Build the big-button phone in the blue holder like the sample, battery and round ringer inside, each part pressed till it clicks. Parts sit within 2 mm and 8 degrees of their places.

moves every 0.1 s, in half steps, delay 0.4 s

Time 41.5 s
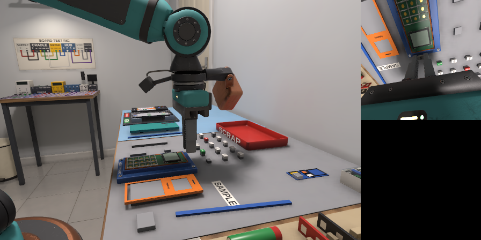C514 R496543354500600500476500597014

hold
R494498499
hold
hold
R498504501
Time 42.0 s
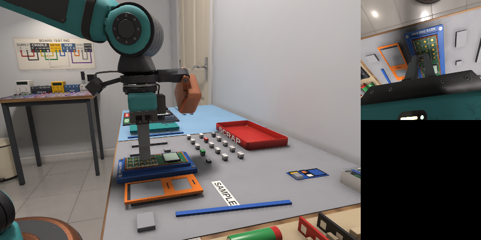C514 R478543347500600500476500597014

R498510501
R498514501
R497512499
hold
R498500501499500498510
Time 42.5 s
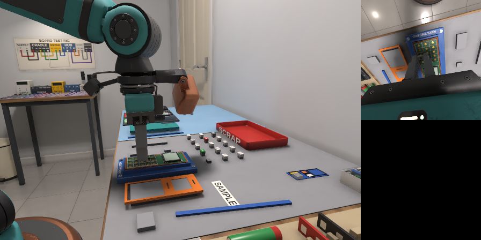C514 R478544347500600500476500597014

R498498501499500498506
hold
hold
hold
hold
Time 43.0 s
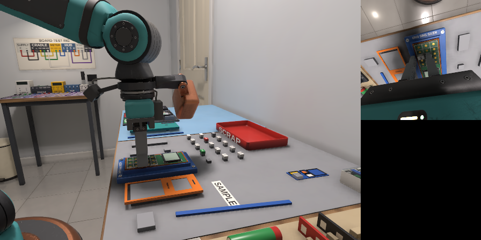C514 R478546347500600499476501597020

hold
R498492501
R498488501
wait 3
R499498498500500500487
hold
hold
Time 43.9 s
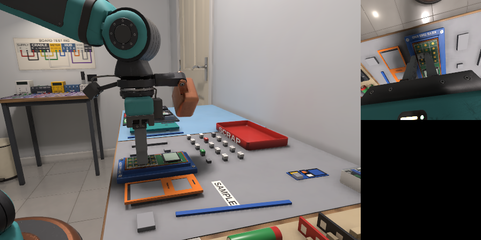C514 R478545347500600499476501597020

R498498501
R498500501
R497506502
R496512501
R497516499
R497516499
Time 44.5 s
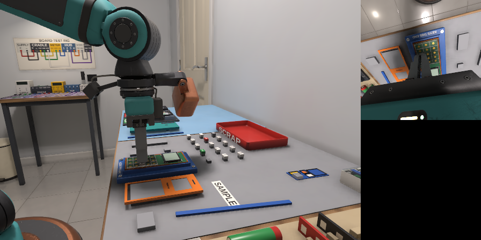C514 R478545347500600499476501597005

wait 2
R498500501
R502488503
R521482515
R543480529500500500521
R565488546
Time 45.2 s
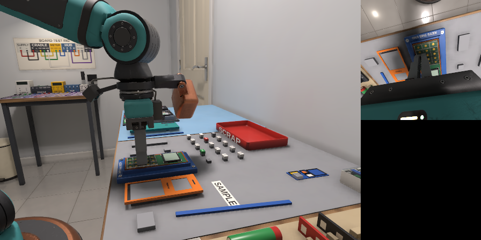C514 R478546347501600499476501597005

R579494556
R585500561
R587500560502500499500
R584504560
R581506555
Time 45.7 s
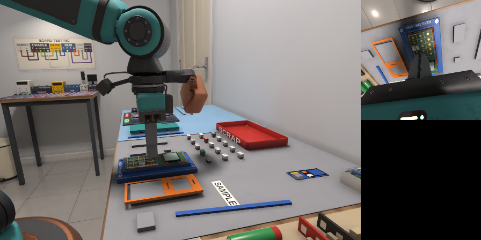C514 R486544353500600499476501597005

R567514547
R550516537
R528512520
hold
hold
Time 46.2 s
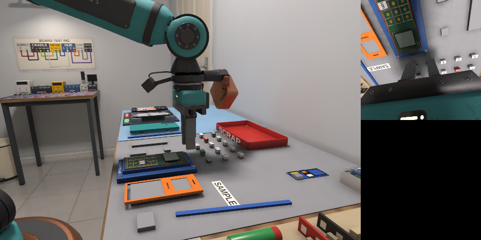C514 R505545366500600500476500597026

hold
R498508501
R498518501
R498518501
hold
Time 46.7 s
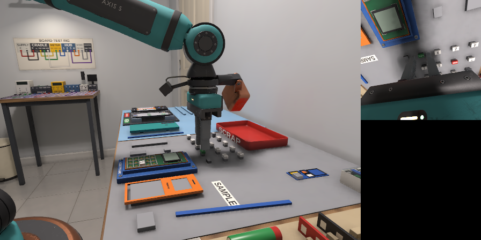C514 R510547369500600500476500597026

hold
R497498499500500500487
hold
hold
R500498500
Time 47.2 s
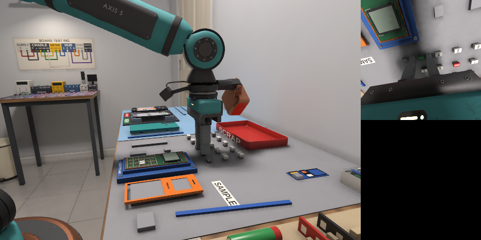C514 R510550370500600500476500597026

hold
hold
hold
R497488499
R494478499
R475466490
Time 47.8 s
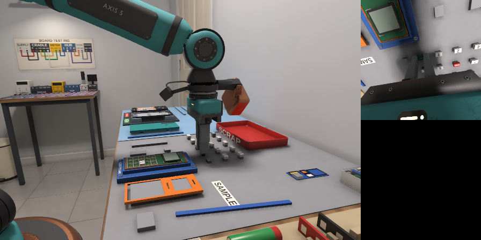C514 R511550370500600500476500597014

R452464481
R424468468
R407476460
R397486455
R401492457
R414500463
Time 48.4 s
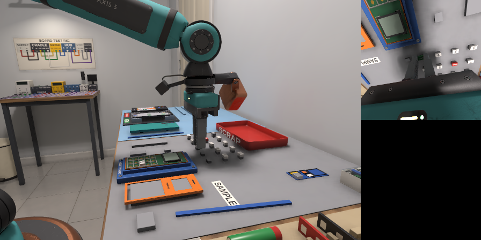C514 R506545367500600500476500597014

R434504472
R460506483
hold
hold
hold
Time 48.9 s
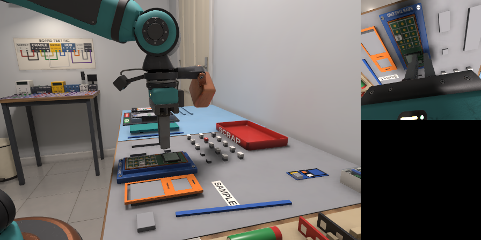C514 R485543358500600500476500597014

hold
R496502501
R496508501
R496512501
R497512499
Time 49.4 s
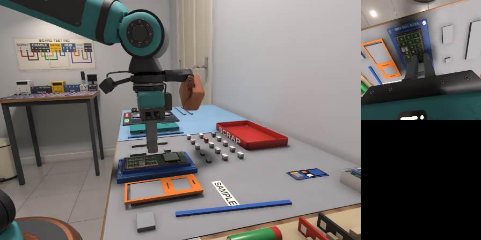C514 R482543357500600500476500597014

hold
R500502500500500500506
hold
hold
R497498499
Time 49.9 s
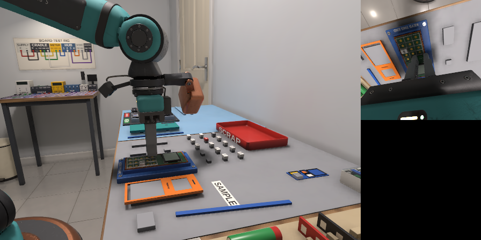C514 R481546357500600500476500597014

hold
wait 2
R498494501
R498490501
R498488501
hold
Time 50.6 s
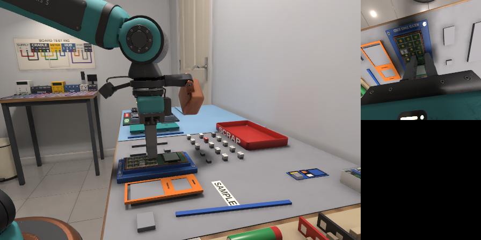C514 R481546357500600500476500597020

hold
hold
R497498499500500500487
hold
hold
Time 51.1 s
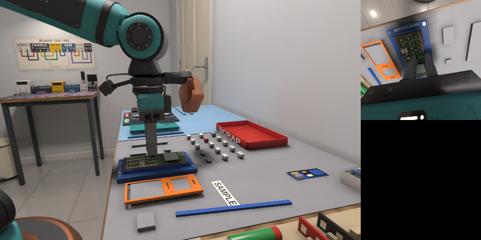C514 R481545357500600500476500597020

hold
R500502500
R500506500
R500512500
R498516501
R498516501
hold
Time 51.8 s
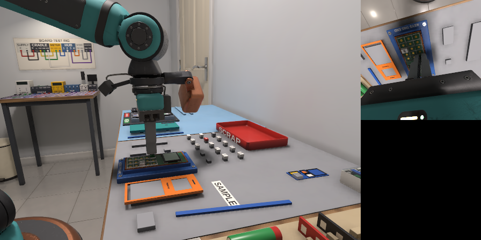C514 R481545357500600500476500597005

hold
R498500501
R502486503
R521482522
R546480542500500500521
R572490563
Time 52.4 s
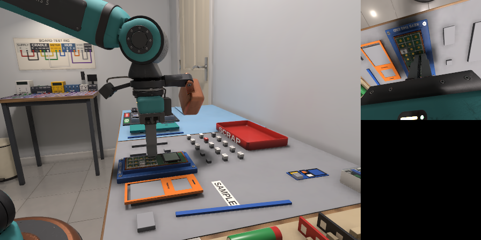C514 R481546357500600500476500597005

R586496573
R590502580
R586506578
R571512566
R553516549
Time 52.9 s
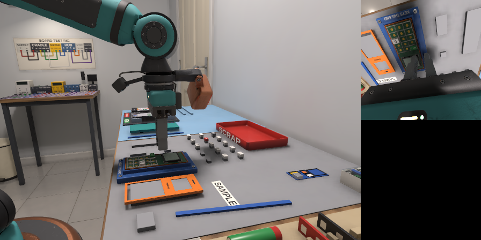C514 R490544364499600500476500597026

R529512526
R512506511
hold
hold
hold
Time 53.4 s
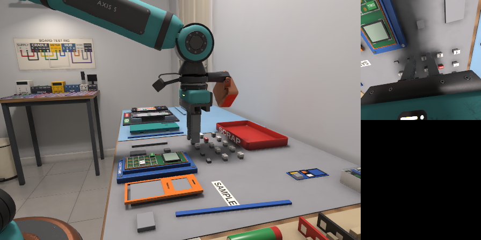C514 R507546379499600499476500597026

R497508499
R497516499
R497516499
R500508500
hold
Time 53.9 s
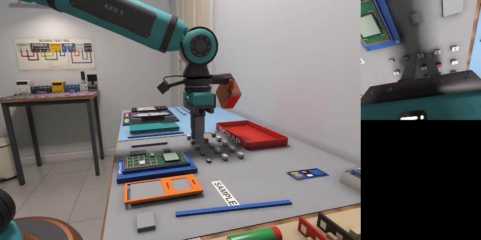C514 R508547380500600500476500597026

hold
R497498499499500498487
hold
hold
hold
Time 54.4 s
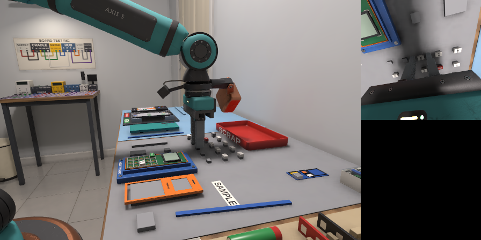C514 R508550380500600500476500597026

R500498500
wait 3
R497488499
R493478497
R478468481
R457464459
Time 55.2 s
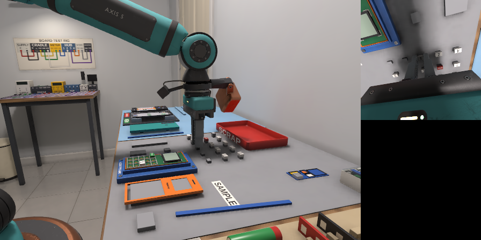C514 R508550380500600499476501597014

R433468434
R418476418
R409486411
R408492410
R410496413
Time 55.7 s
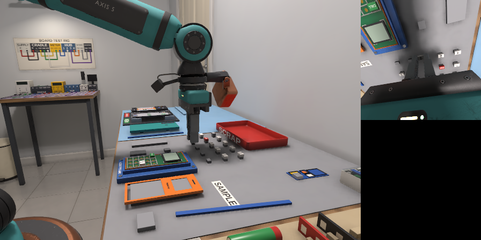C514 R502544374500600500476501597014

R414498415
R427502428
R441504443
R465504468
R483502485
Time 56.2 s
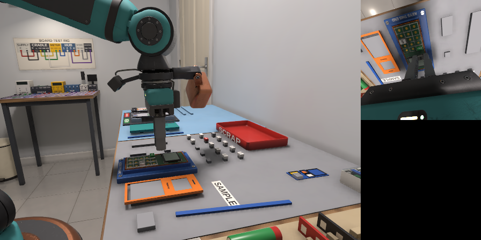C514 R482542354501600500476500597014

hold
hold
hold
R498504501
R498510501
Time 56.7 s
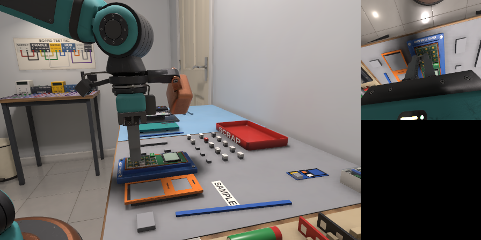C514 R475543346500600500476500597014

R498512501
R498510501
R497506499
R497502499500500500506
hold
R500498500
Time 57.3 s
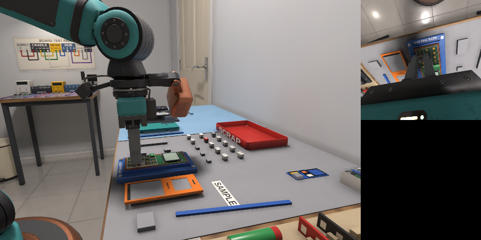C514 R475545346500600499476501597014

hold
hold
hold
R498494501
R498490501
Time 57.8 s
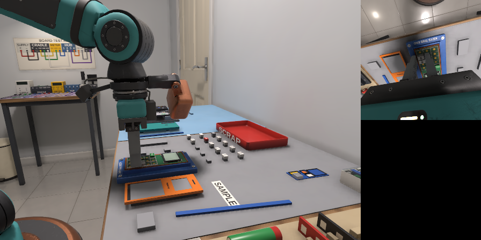C514 R475546346500600499476501597020

R498488501
hold
hold
hold
R497498499500500500487
hold
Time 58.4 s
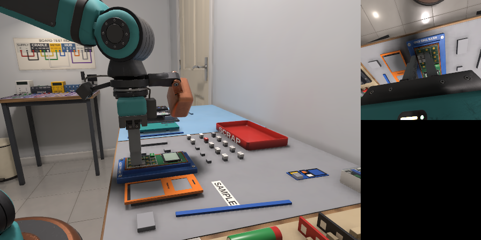C514 R475545346500600499476501597020

hold
hold
R498502501
R498506501
R498512501
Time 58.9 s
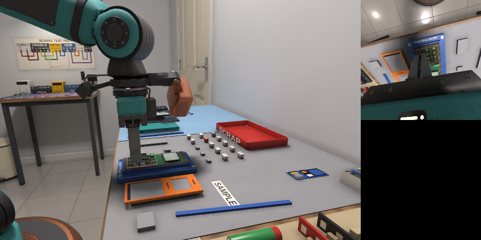C514 R475545346500600499476501597005

R497516499
R497516499
hold
hold
R497500499
R501486504
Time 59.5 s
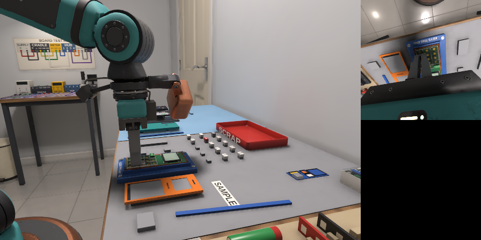C514 R475546346501600500476501597005

R515482523
R532480549500500500521
R550490573
R561494587
R566498593
R567498595
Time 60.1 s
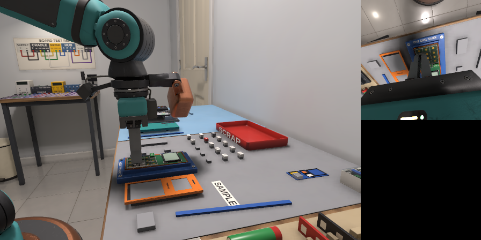C514 R476544348500600499476501597006

R564500594
R564502594
R564504592
R561508587
R552512573
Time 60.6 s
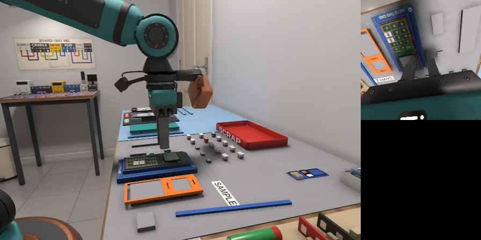C514 R490544368500600499476501597026

R537514557
R521510532
hold
hold
hold
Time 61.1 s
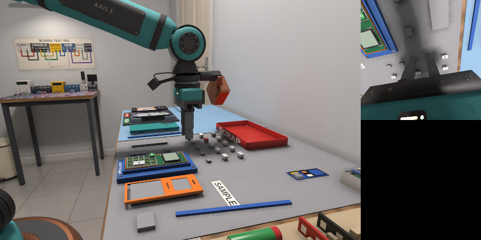C514 R504546387500600499476501597026

hold
hold
hold
hold
R499496498
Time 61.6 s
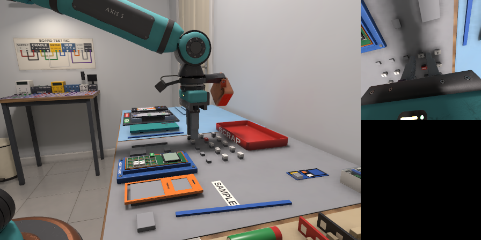C514 R505547390500600500476500597026

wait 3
R497508499
R497518499
R498518501
hold
hold
R497498499
R499498498500500500487
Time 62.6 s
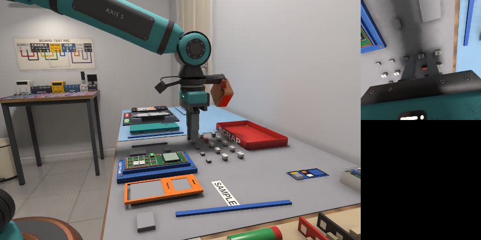C514 R505549390500600500476500597026

hold
hold
R497498499
hold
hold
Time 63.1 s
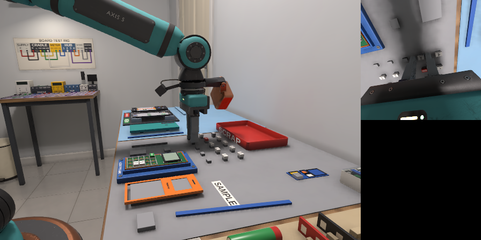C514 R506550390500600500476500597014

R498488501
R495478496
R483468478
R466466451
R446470425
R436478408
R430484400
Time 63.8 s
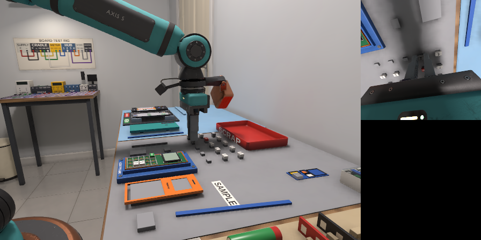C514 R505548390500600499476500597014

R428490397500500500500
R429494398
R431498404
R442502418
R454504437
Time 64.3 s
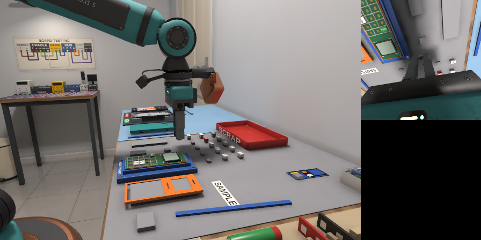C514 R493543372500600500476500597014

R472504461
hold
hold
hold
hold
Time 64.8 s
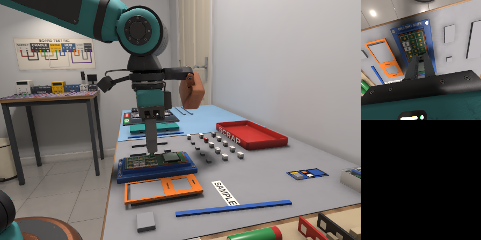C514 R480543353500600500476500597014

R498498501
hold
hold
R498498501
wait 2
R498506501
R498512501
R498514501
R497510499
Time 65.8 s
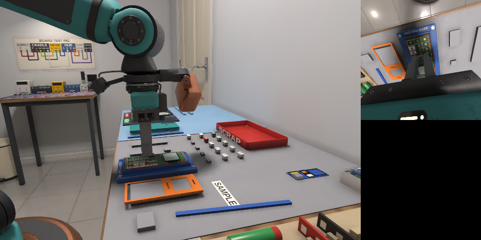C514 R479543352500600500476500597014

R497506499
R497502499500500500506
hold
hold
hold
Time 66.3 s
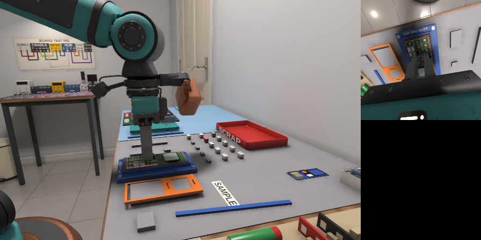C514 R479546352500600500476500597014

hold
hold
R498494501
R498490501
R498490501
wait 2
R498496501500500500487
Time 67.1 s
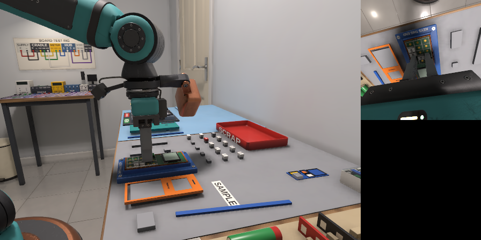C514 R479546352500600500476500597020

hold
hold
hold
R497502499
R498506501
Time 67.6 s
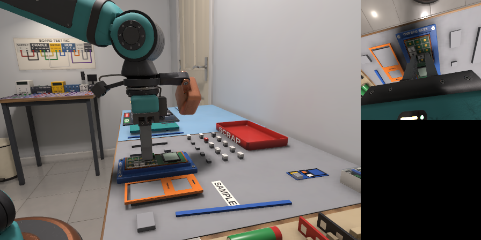C514 R479545352500600500476500597005

R498512501
R500516500
R499516498
hold
hold
R499500498
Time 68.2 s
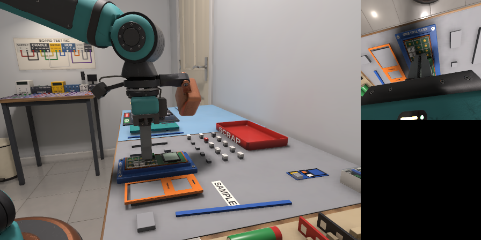C514 R479546352500600500476500597005

R501486504
R512482526
R523484554500500500521
R538490580
R545494595
R550496603
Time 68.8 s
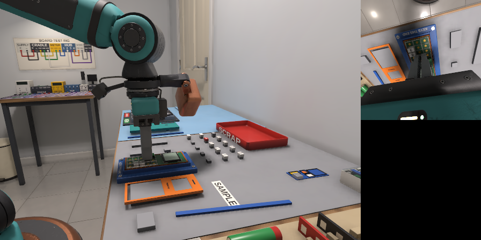C514 R480545352500600500476500597005

R549498604
R550500606
R549502604
R549504602
R546508596
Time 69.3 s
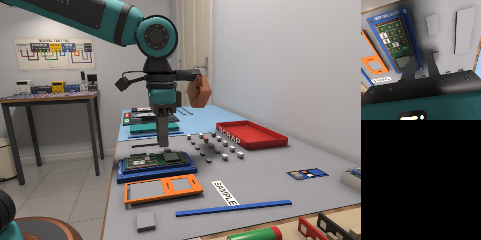C514 R489543371500600499476500597026

R539512582
R529514562
R516510535
hold
hold
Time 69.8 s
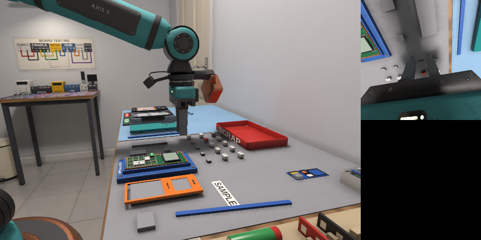C514 R500545394499600499476500597026

hold
hold
hold
hold
hold
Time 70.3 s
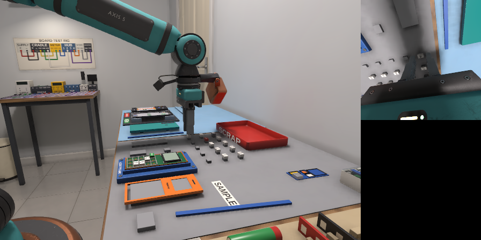C514 R503547400500600500476500597026

R499496498
hold
hold
R499498498
hold
hold
R497508499
R497518499
R498518501
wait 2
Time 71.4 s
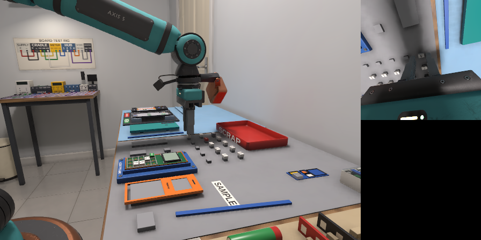C514 R503547400500600500476500597026

R499498498499500498487
hold
hold
hold
hold
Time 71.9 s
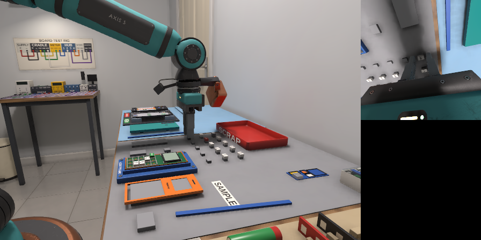C514 R503550400500600500476500597015

hold
R497488499
R495478496
R483468478
R471468455
R456472428
R446478413
R440484403
